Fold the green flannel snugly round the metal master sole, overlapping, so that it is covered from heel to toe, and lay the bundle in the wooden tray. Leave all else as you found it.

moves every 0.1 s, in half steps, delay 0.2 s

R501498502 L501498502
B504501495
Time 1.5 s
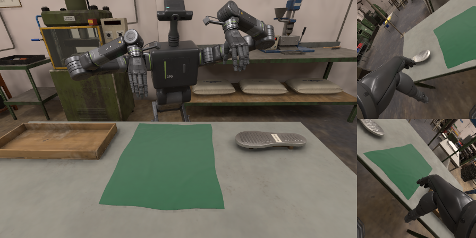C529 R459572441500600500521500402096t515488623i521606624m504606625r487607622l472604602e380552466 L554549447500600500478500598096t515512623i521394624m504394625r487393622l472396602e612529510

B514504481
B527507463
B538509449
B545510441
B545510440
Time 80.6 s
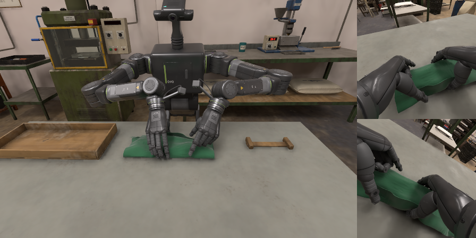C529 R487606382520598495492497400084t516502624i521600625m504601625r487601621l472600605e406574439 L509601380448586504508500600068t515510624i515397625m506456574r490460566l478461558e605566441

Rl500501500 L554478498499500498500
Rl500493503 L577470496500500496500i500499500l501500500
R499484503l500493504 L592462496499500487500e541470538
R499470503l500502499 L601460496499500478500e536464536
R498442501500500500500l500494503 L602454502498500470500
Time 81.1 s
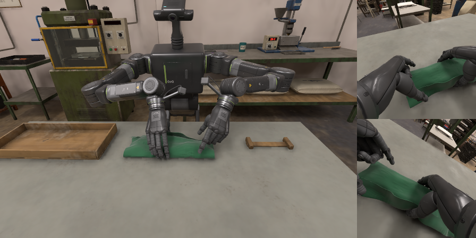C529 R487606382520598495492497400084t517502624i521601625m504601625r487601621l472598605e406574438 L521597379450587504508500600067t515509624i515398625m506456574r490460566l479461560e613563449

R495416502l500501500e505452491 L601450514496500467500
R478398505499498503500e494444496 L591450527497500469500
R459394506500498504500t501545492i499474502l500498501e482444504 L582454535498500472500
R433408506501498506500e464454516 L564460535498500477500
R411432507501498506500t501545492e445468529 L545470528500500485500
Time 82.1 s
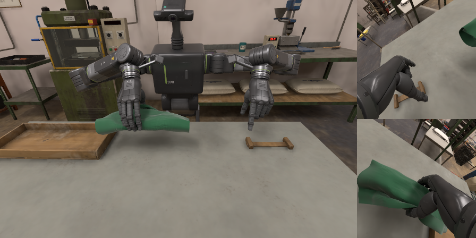C529 R460577384513599497494498400084t518502624i521601625m503601625r487601622l473595607e389559448 L557581386482598501508500600066t515509624i515398625m506456574r490460566l479461559e623554463

R388492509500498504500l500498501e441504564
R386494510500500504500e447504563
R386494510500500504500l500498501e452502563
R386494510l500498501e455502566
R388492509e463500563
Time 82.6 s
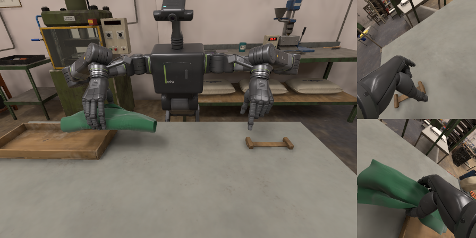C529 R431577386509600497495497400084t518502624i521601625m503601625r487601622l472593608e373560465 L557581386483598501508500600066t515509624i515398625m506456574r490460566l479461559e623554463

R389492511l500498501
R389494511 L501498502
R386494510
R388492509l500498501
R392494509
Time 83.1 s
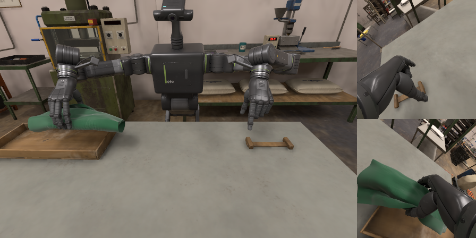C529 R402577388509600497496497400084t518502624i521601625m503601625r487601622l472592608e365560480 L556581386483598501508500600066t515509624i515398625m506456574r490460566l479461559e623553463

R400498508
R423506509
R450512505l500498501
R476510504
R493502503
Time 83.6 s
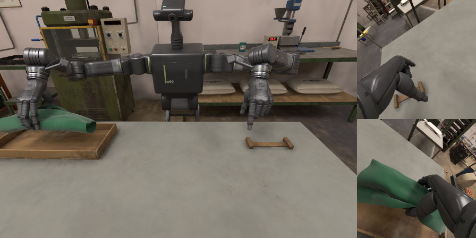C529 R377579390509600497496497400084t518502624i521601625m503601625r487601622l472592608e363561488 L556581386483598501508500600066t515509624i515398625m506456574r490460566l479461559e623553463

Rl500497501
hold
Rl500498501
hold
hold
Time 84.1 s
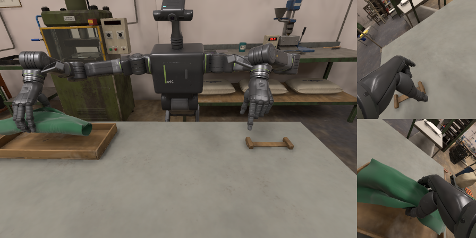C529 R375581390509600497496497400084t519502624i520601625m503601625r487601622l473590609e363561488 L556581386483598501508500600066t515509624i515398625m506456574r490460566l479461559e623553463

R505492502 L503498503
Rl500499500
hold
Rl499500500
Rl500501500
hold
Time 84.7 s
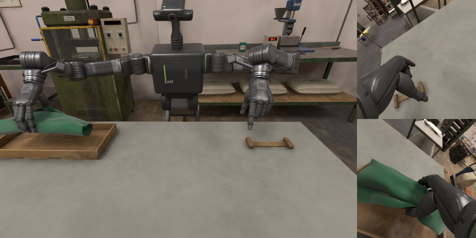C529 R375581390509600497496497400084t519502624i520601625m503601625r487601622l473592608e363561488 L556581386483598501508500600066t515509624i515398625m506456574r490460566l479461559e623553463

hold
Rl500498501
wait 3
R502510504
R502530504499500498500
R502548510500500496500
R503552516
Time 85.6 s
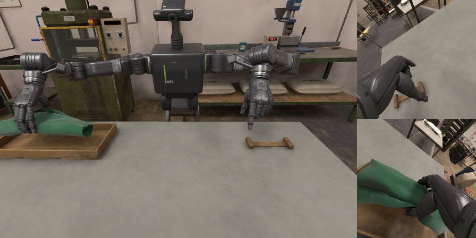C529 R375585390509600497495497400084t519502624i520601625m503601625r487601622l473591609e362562489 L556581386483598501508500600066t515509624i515398625m506456574r490460566l479461559e623553463

R503554525498500496500
R503550531
R501542526499500498500
R502532514
R502522505
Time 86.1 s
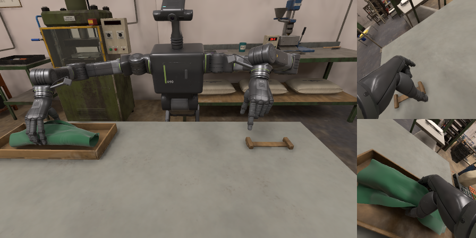C529 R375599395512599497495497400084t519502624i520601625m503601625r487601622l473591609e360563498 L556581386483598501508500600066t515509624i515398625m506456574r490460566l479461559e623553463

R502516504
R502506504
hold
hold
R501496502
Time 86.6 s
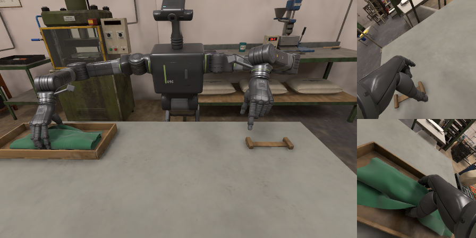C529 R376604396512599496496497400084t519502624i520602625m503601625r487601622l473591609e360564499 L557581386483598501508500600066t515509624i515398625m506456574r490460566l479461559e623553463

hold
R501500502t499539495i500477502m501481499r501496501l499500500
Rt497520502i500488503m501490501r501500501l500504498
Rt497495501i500500501m501501500r500504500l500509496
Rt497487499i500504500m500505500r500506500l500511495
Rt497485497i500504499m500505500r500505499l499510495
Rt498486496
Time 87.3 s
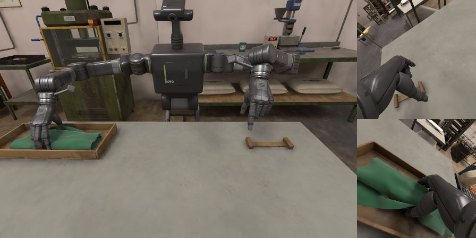C529 R376604396512599496495497400091t517497625i521603625m504603625r487604622l473599605e360564499 L557581386483598501508500600066t515509624i515398625m506456574r490460566l479461559e623553463

Rt499495498
Rt500501500
R503488501m500499500
R503470501
R501446502
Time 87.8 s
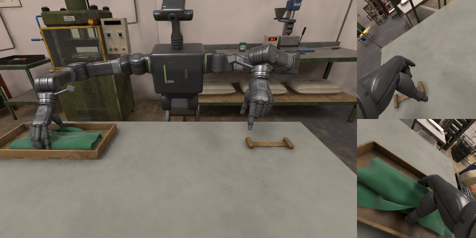C529 R376604396512599497496497400096t515487623i521606624m504607625r488607621l472604602e360564499 L557581386483598501508500600066t515509624i515398625m506456574r490460566l479461559e623553463

R502424504e501482487
R502408510
R502396523
R502402543
R504414562
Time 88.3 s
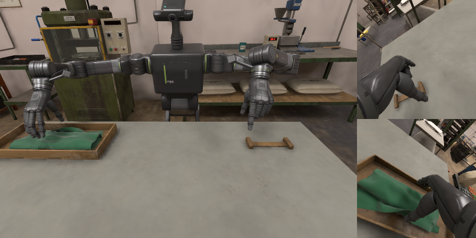C529 R376585398512599496496497400096t515488623i521606624m504606625r488607621l472604602e360560498 L557581386483598501508500600066t515509624i515398625m506456574r490460566l479461559e623554463

R503436565
R502458554
R502476534
hold
R502496504
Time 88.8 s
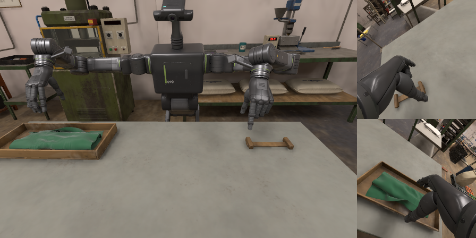C529 R376571411512599496495497400096t515488623i521606624m504606625r488607621l472604602e359557506 L557581386483598501508500600066t515509624i515398625m506456574r490460566l479461559e623554463

hold
hold
hold
hold
hold
